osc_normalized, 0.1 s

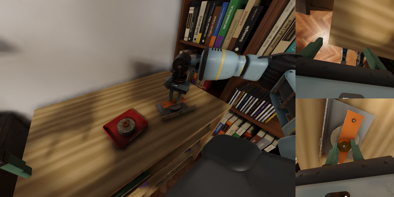R 501 -429 61, 1 0 -100, 94 35 1, 31. L 441 193 159, 0 0 -100, 0 -100 0, 110. Base. Head -35 40. Camera 213 -49 444, 63 -44 -64, -57 -82 0

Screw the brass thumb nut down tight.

[0.000, 0.000, 0.000, 0.000, 0.000, 0.000, 0.20, 0.000, 0.000, 0.000, 0.000, 0.000, 0.000, -1.00, 0.000, 0.000, 0.000, 0.000, 0.000]
